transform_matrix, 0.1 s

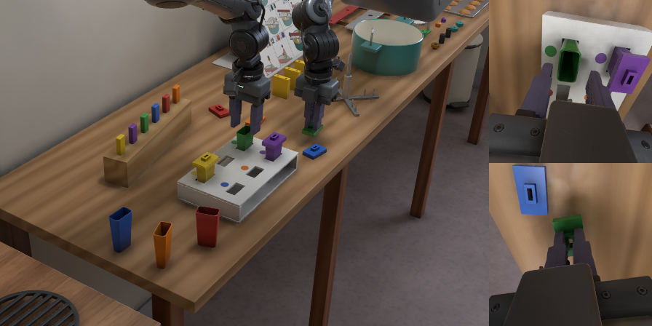R 242 -211 48, 0 0 -100, 100 -2 0, 12. L 327 -10 113, 0 -1 -100, -100 9 0, 44. Base. Camera -379 1350 969, 39 -75 -53, -88 -48 4
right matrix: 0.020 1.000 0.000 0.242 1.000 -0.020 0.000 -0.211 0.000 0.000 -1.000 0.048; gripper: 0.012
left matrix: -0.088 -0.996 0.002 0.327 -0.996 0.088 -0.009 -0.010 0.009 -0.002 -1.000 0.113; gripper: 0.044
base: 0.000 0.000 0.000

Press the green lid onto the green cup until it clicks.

right matrix: 0.028 1.000 -0.002 0.261 1.000 -0.028 0.000 -0.169 0.000 -0.002 -1.000 0.071; gripper: 0.000
left matrix: -0.217 -0.976 -0.005 0.319 -0.976 0.217 -0.002 0.023 0.003 0.004 -1.000 0.127
